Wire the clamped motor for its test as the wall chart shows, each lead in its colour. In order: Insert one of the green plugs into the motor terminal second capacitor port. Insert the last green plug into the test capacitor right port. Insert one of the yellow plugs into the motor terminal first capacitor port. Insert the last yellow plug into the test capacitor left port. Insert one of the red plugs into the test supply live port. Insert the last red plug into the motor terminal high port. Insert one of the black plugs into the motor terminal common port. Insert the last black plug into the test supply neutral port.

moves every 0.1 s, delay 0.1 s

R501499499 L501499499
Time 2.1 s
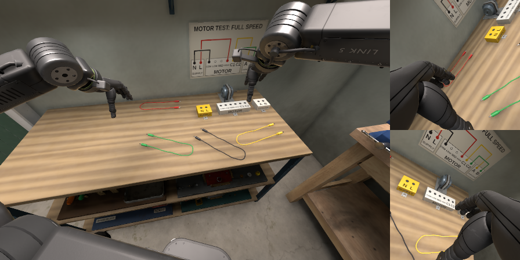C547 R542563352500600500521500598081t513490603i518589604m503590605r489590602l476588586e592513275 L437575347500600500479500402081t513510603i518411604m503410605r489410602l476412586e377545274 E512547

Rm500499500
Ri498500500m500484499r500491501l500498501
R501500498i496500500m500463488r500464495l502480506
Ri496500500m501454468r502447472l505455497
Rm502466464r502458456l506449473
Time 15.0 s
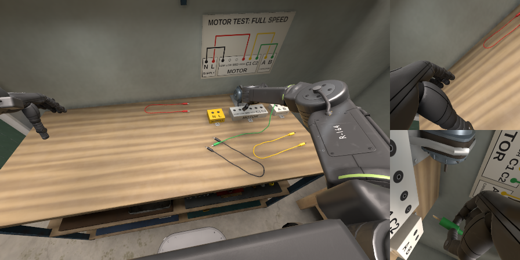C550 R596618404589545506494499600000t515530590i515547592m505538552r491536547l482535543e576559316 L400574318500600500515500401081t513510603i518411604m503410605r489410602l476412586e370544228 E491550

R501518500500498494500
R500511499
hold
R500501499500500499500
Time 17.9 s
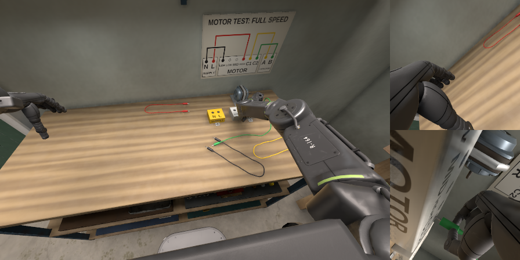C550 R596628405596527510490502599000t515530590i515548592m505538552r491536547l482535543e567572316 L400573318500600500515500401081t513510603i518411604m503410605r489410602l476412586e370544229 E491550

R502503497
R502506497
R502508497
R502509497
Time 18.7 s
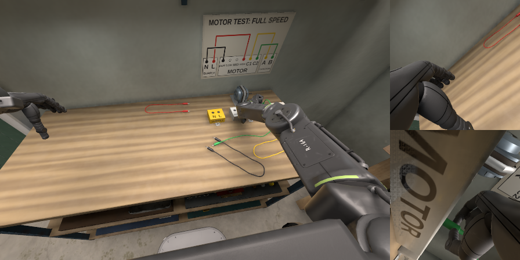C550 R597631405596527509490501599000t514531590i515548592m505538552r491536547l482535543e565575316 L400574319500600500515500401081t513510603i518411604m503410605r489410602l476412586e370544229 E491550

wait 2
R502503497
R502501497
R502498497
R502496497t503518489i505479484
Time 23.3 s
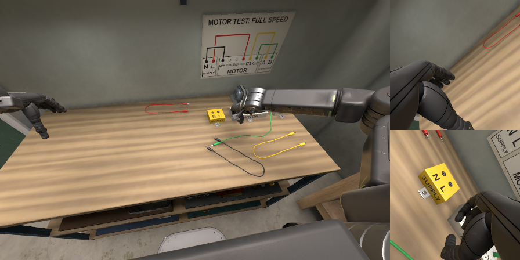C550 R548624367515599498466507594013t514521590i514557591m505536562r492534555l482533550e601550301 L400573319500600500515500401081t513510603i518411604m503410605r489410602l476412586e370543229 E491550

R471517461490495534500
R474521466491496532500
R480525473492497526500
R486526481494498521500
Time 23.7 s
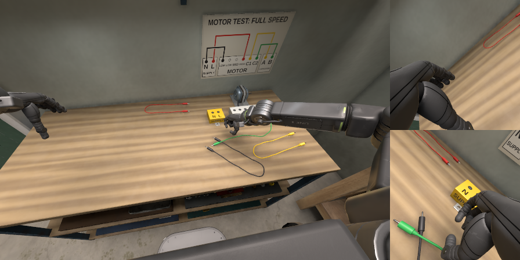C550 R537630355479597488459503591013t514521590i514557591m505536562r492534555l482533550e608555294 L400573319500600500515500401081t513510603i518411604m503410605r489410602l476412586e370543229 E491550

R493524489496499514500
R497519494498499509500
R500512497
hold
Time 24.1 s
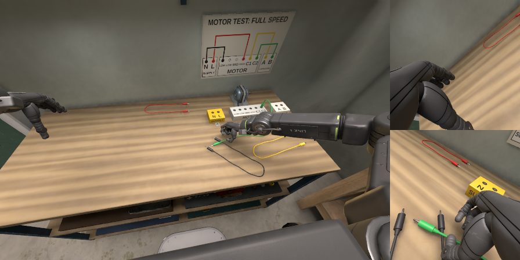C550 R534637351464592483458500591013t514521590i514557591m505536562r492534555l482533550e608560294 L400573319500600500515500401081t513510603i518411604m503410605r489410602l476412586e370543229 E491550

hold
hold
hold
R495501497500501500500t500502500i500498500
R490502495500502500500t501506498i501495498m500500499r500500499l500500499
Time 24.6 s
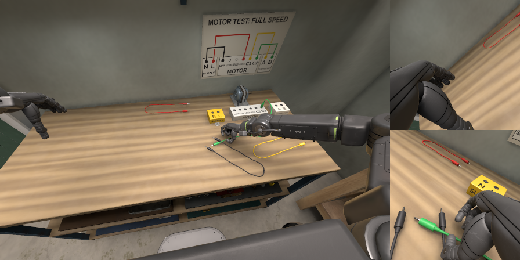C550 R534638351463591483457500590013t514521590i514557591m505536562r492534555l482533550e608561294 L400573319500600500515500401081t513510603i518411604m503410605r489410602l476412586e370543229 E491550

R482505491500503500500t500502499i500498499m500501500r500500501l501500500
R477507489500504500500t500499501i500501501m500500501r500500501
R476509489500504500500m500500501l500500501
R479510490
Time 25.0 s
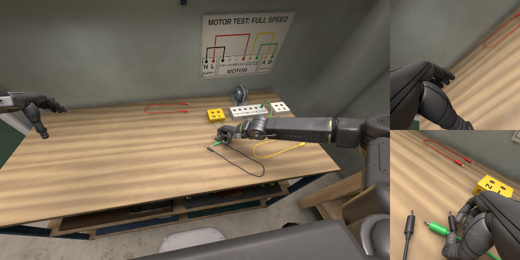C550 R529640348463591483460501592010t514523590i515556591m505536562r492534556l483533550e607563295 L400573319500600500515500401081t513510603i518411604m503410605r489410602l476412586e370543229 E491550

R486511493501502500500t500499500
R494512496
R500510499
R504507501
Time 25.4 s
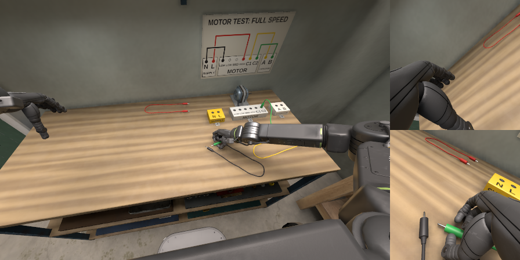C550 R524644347463592485462500593011t514522591i515556592m505536562r492534556l482533550e605569295 L400573319500600500515500401081t513510603i518411604m503410605r489410602l476412586e370543229 E491550

R505504501
R506503501
hold
hold
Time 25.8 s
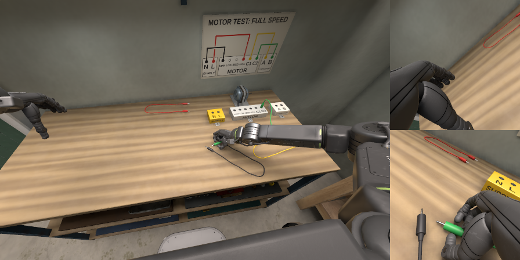C550 R525645348463592485462499593011t514522591i515556592m505536562r492534556l482533550e605569295 L400574319500600500515500401081t513510603i518411604m503410605r489410602l476412586e370543229 E491550

Ri499500499
Rt501503500i500497500
Rt501505500i500495500
hold
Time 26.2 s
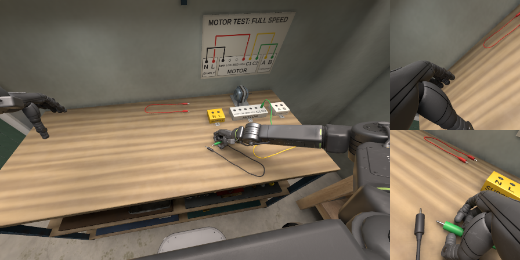C550 R526645348463592486462499593009t514524591i515555592m505536562r492534556l482533550e605569295 L400574319500600500515500401081t513510603i518411604m503410605r489410602l476412586e370543229 E491550

Ri500495500
Rt500502500i501495500
Ri501495500
Rt500499499i500498499
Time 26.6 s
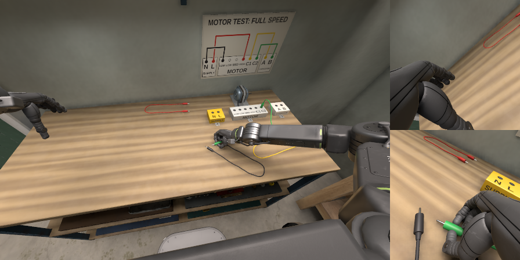C550 R526645348463592486462499593003t515527591i516549592m505536562r492534556l482533550e605569295 L400573319500600500515500401081t513510603i518411604m503410605r489410602l476412586e370543229 E491550

Rt500504497i500495497m500500498r500500498l501500498
Rt501509494i501492494m500500497
Rt501511494i502491494r500500497l501500498
Rt501512495i502490495m500500497l501500498
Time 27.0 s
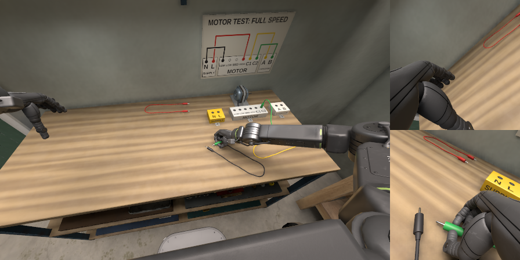C550 R526645348463592486463499593002t515528589i516547591m505537560r492534554l482533549e605569295 L400573319500600500515500401081t513510603i518411604m503410605r489410602l476412586e370543229 E491550

R500500498r500500498
R500496498m500500497r500500498l500500498
R500485498r500500498l500500498e502488501
R500473499t501509496i502491495m500500497r500500498l500500498
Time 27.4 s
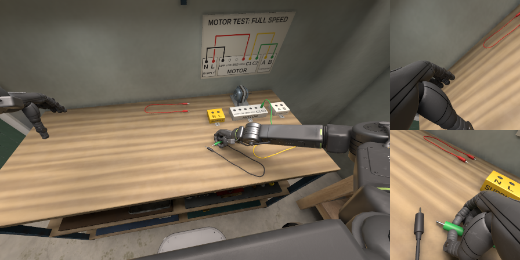C550 R526645347463592485463500593001t515528590i516547591m505537557r492534552l483533546e605569295 L400573319500600500515500401081t513510603i518411604m503410605r489410602l476412586e370543229 E491550

R500466499t501505498i501494497r500500498l500500498
R501468498t501504498i500495497m500500498r500500498
R501478499m500501498r500501498l500501499
R500488499l500501499
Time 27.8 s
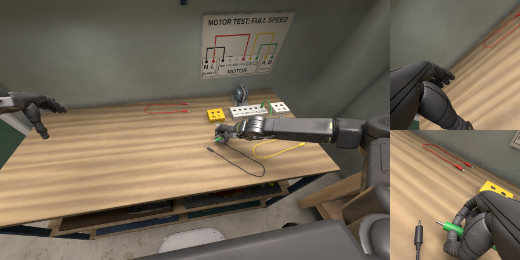C550 R526635347463592485463500593002t515528590i515547591m505537554r492534549l482533544e607564294 L400574319500600500515500401081t513510603i518411604m503410605r489410602l476412586e370544229 E491550

hold
hold
Rr499501499l500501499
hold
B500496500
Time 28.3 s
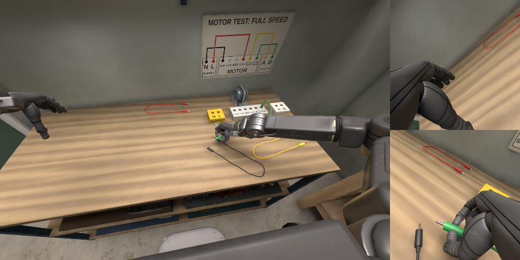C550 R526633347463592485463500593002t515527590i515547591m505538553r492535548l482534543e608562294 L400574319500600500515500401081t513510603i518411604m503410605r489410602l476412586e370543229 E491550

B500485500
B499470500
B499456500
B499446500
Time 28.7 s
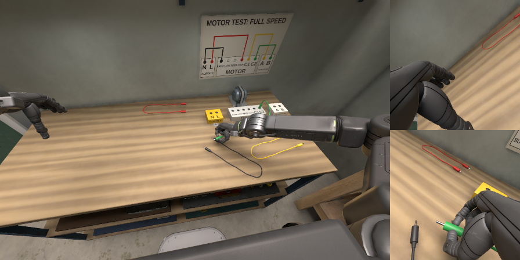C550 R527633347463592485463500593002t515527590i515547591m505538553r491535547l482535543e610562294 L401574319501600500515500401081t513510603i518411604m503410605r489410602l476412586e372543229 E491550

B499443500
B498446500
B499455500
R497499498500500500500 B499467500
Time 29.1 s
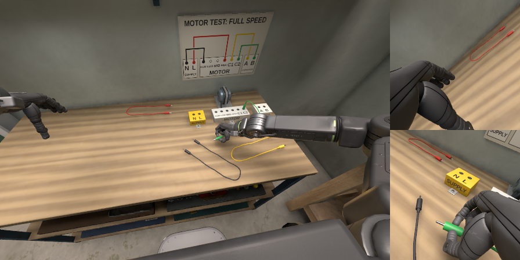C550 R525633347462591485463500593002t515527590i515547591m505538553r491535547l482535543e606562294 L400573319500600500515500401081t513510603i518411604m503410605r489410602l476412586e368543229 E491550

B500483500
hold
hold
hold
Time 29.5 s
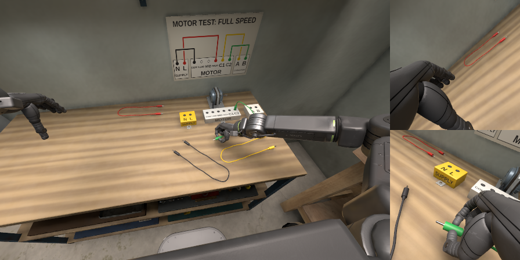C550 R525634347462591485462500593002t515527590i515547591m505538553r491535547l482535543e606562294 L399573319500600500515500401081t513510603i518411604m503410605r489410602l476412586e368544228 E491550

R501499499
hold
hold
hold
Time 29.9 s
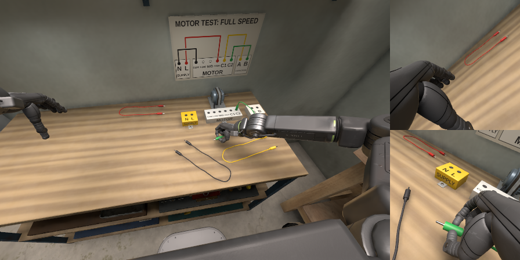C550 R526633347462591485463500593002t515527590i515547591m505538553r491535547l482535543e608562294 L400574319500600500515500401081t513510603i518411604m503410605r489410602l476412586e370544229 E491550

hold
hold
hold
hold
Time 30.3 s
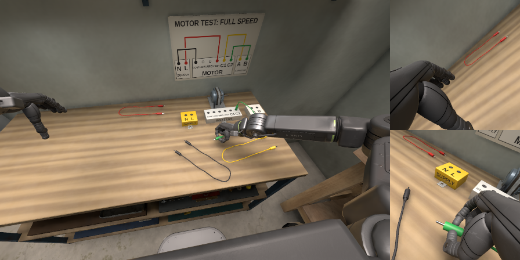C550 R526633347462591485463500593002t515527590i515547591m505538553r491535547l482535543e608562294 L400574319500600500515500401081t513510603i518411604m503410605r489410602l476412586e370543229 E491550

R504496503501500497500t501506498i501494497r500501500
R509492507502501494500t502510496i502490495l500500501
R517484515504502488500t502512494i503489493
R525478523505502482500t502513494i503488493
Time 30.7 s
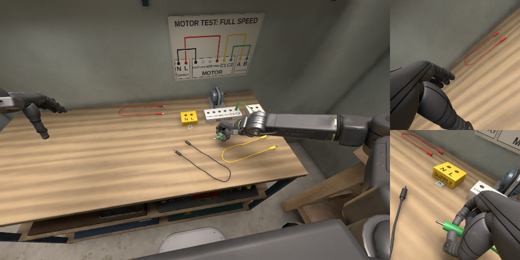C550 R527632349466593486463500593002t515528590i515547592m505538553r491536547l482535543e608562294 L400574319500600500515500401081t513510603i518411604m503410605r489410602l476412586e370543229 E491550

R533472531507503476500l500500499
R540469537508503471500t501515493i503486491r500500499
R545470542509504468500t502517491i504484489
R548474544509504466500t502519489i504482487
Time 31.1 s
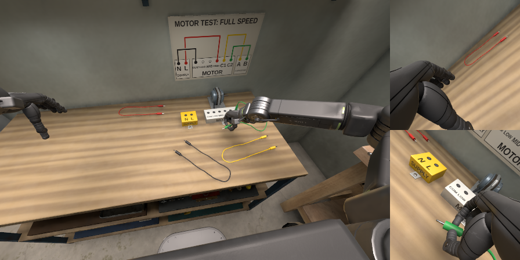C550 R539624359491599494466503594001t515528590i515547592m505538553r491536547l481535543e607556295 L400574319500600500515500401081t513510603i518411604m503410605r489410602l476412586e370543229 E491550

R549481547510504465500t503522486i505480484
R551487548510504465500t504524484i506478482e478487520
R552492549510504465500t504525482i506476479
R553495549510504465500
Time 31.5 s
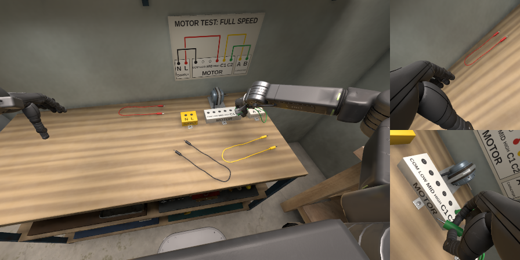C550 R556618375528596503472505596001t515529590i515547592m505538553r491536547l481535542e603551300 L400573319500600500515500401081t513510603i518411604m503410605r489410602l476412586e370543229 E491550

R553496550511504465500
R553497550511504465500
R551500548511504465500
R548503544510504467500
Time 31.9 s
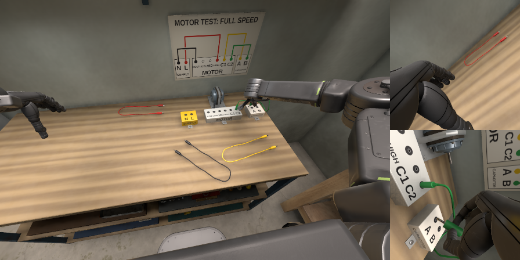C550 R575616391562577511478504597001t515529590i515547592m505538553r491536547l481535542e594550306 L400573319500600500515500401081t513510603i518411604m503410605r489410602l476412586e370543229 E491550

R540510537509503470500
R531517529508502474500
R520523519506501479500
R511525510505501484500
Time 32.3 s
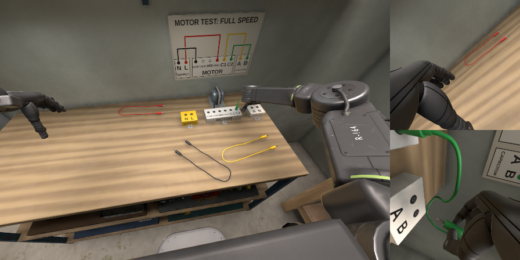C550 R588619403584552513483502599001t516529590i515547592m505538553r491536547l481535542e583556313 L400573318500600500515500401081t513510603i518411604m503410605r489410602l476412586e370543229 E491550

R505522504504500490500
R501518501503500494500
Rt503523484i506477480
Rt502519488i505480484m500500499r500501499l500501500
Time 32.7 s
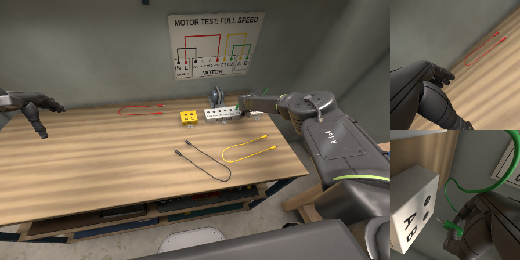C550 R590625406590542515484500599001t516529590i515547592m505538553r491536547l481535542e575565315 L400573318500600500515500401081t513510603i518411604m503410605r489410602l476412586e370543229 E491550

R500501498500500499500t502515492i504484489m500501498l500501499
Rt501511494i503487491
Rm501500500l501500500
R501500499m500499501
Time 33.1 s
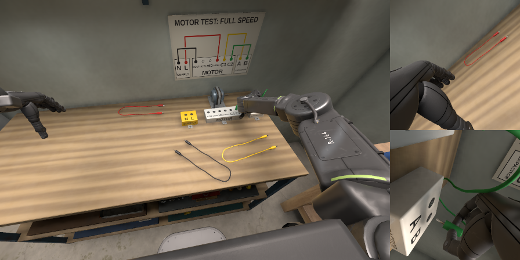C550 R590626406590541515484500599002t515529591i515547592m505539551r491537546l481536542e574566316 L400573318500600500515500401081t513510603i518411604m503410605r489410602l476412586e370543229 E491550

hold
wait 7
R500500499500499498500
R499502499500499495500
R499503498500498493500
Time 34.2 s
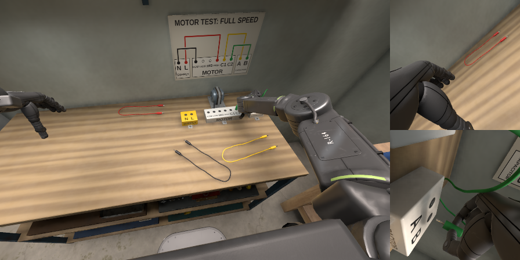C550 R590626406590540515484500599001t515528590i515547592m505538552r491537546l482535542e574566316 L400573318500600500515500401081t513510603i518411604m503410605r489410602l476412586e370543229 E491550

R499504498500498493500
R500504498501499495500
R501505499
R501505499
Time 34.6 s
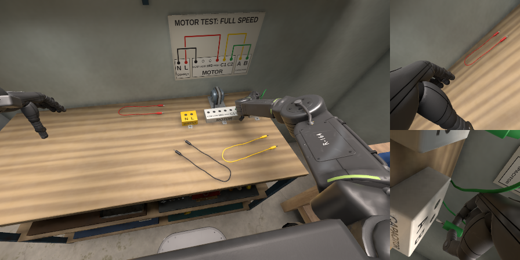C550 R590627406593533517482502598001t515528590i515547592m505538552r491537546l482535542e572568316 L400573318500600500515500401081t513510603i518411604m503410605r489410602l476412586e370543229 E491550

R501505499500500499500
hold
R500502498
hold
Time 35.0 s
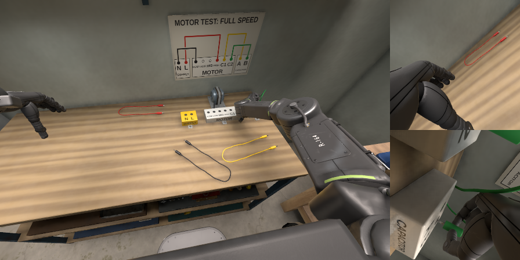C550 R590629406593532517482501598001t515528590i515547592m505538552r491537546l482535542e570570316 L400573318500600500515500401081t513510603i518411604m503410605r489410602l476412586e370543229 E491550

hold
R501500499t501514493i503486490r500500501l500500501
Rt502517491i504484488
Rt503519489i505482486
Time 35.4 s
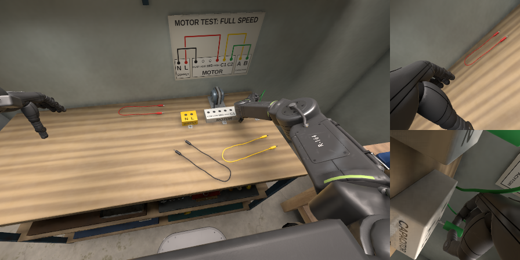C550 R590629406593532517482501598001t515528590i515547592m505538552r491537546l481535542e570570316 L400573319500600500515500401081t513510603i518411604m503410605r489410602l476412586e370543229 E491550

hold
Rt503520488i505481485
R501501499t502517490i504483487r500500499
R502502498t502512494i503487491l500500499
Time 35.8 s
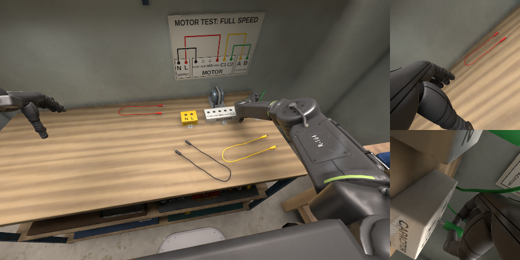C550 R590629406593532517482501598001t515528590i515547592m505538552r491537547l481535543e570570316 L400573319500600500515500401081t513510603i518411604m503410605r489410602l476412586e370543229 E491550

R502504498t502513493i503486490
R502507498t502516491i504484488l501500500
R502510498t503519489i505482485
R502512497t503521487i505480483
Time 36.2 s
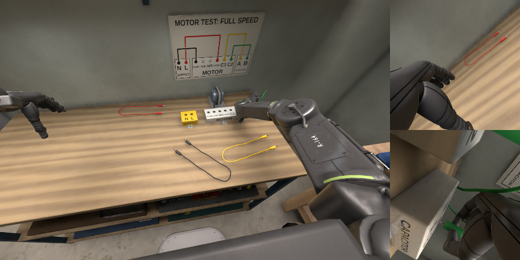C550 R590630406593532517482501598001t515528590i515547592m505538552r492537546l481535542e570571316 L400573319500600500515500401081t513510603i518411604m503410605r489410602l476412586e370543229 E491550

R502511498t504523485i506478481
R501511497t505525483i507476478
hold
R502509498
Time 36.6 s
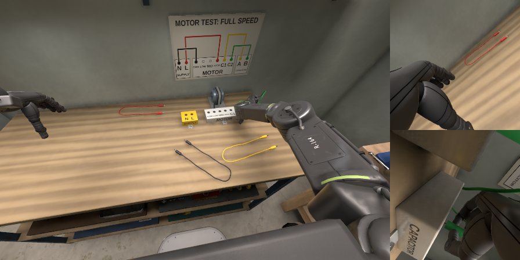C550 R591632406593532517482501598001t514529590i515547592m505538552r492537546l482535542e569573316 L400573319500600500515500401081t513510603i518411604m503410605r489410602l476412586e370543230 E491550

Rt505524482i506475479
hold
hold
R502503498
R502501498
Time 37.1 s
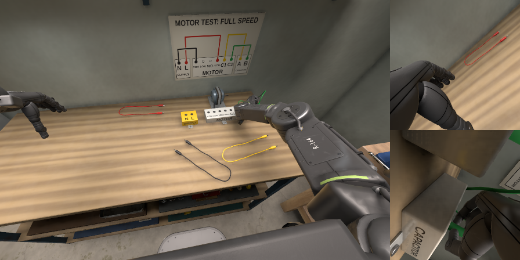C550 R591633406593532517482501598000t513530590i515548592m505538552r492537546l482535542e569574316 L400573319500600500515500401081t513510603i518411604m503410605r489410602l476412586e370543229 E491550

R502499498
R502497498t504519487i505480485
R502497498t501507496i502492496
Rt499500500i500500501
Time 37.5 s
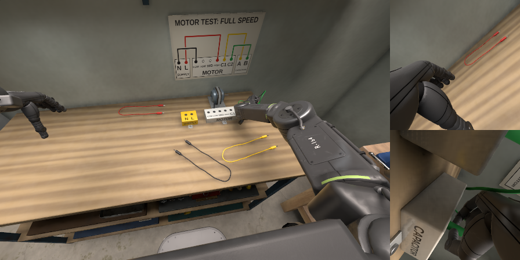C550 R591632405593532517482501598000t514530590i515548592m505538552r492537546l482535542e569572315 L400573319500600500515500401081t513510603i518411604m503410605r489410602l476412586e370543229 E491550

Rt499499500i500501500
Rt499498500i499501500
Rt499498499i499501499
Rt499494500i499505499m500500502r500499501l500499501
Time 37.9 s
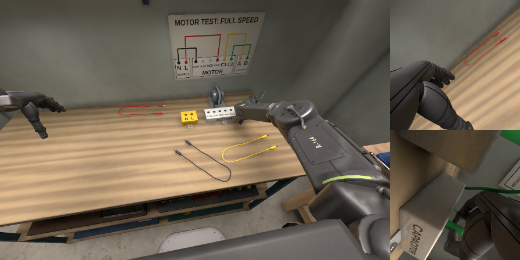C550 R590632405593532517482502598003t514528590i515551593m505538552r492537546l482535542e570572315 L400573318500600500515500401081t513510603i518411604m503410605r489410602l476412586e370543229 E491550

Rt500492501i499508499m500499505r500497503l501497502
Rt500495501i499507499r500499503l500499503
Rt501498500i500503500m500500505r500500505l500499503
R500499499m500500505r500499505l500500505
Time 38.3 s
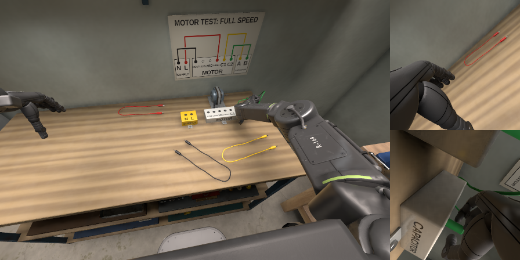C550 R591632405593532516482501598013t513521590i514558591m505537556r492534549l482533544e570572315 L400573318500600500515500401081t513510603i518411604m503410605r489410602l476412586e370543229 E491550

R498498499i500499500m500500504r500500503
R494497498m500500503r500500502
R488493496r500500502l500500501
R482488495
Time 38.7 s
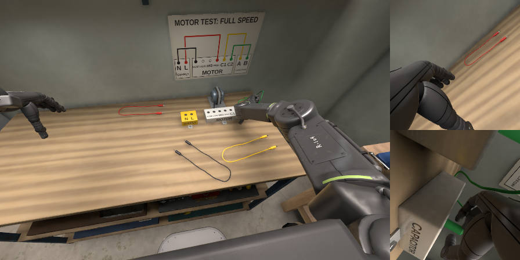C550 R590632405593532517482501598013t514521590i514558591m505537561r492534553l482533549e570572315 L400573318500600500515500401081t513510603i518411604m503410605r489410602l476412586e370543229 E491550

R476479494l500500501
R472470493
R470462493
R472459493
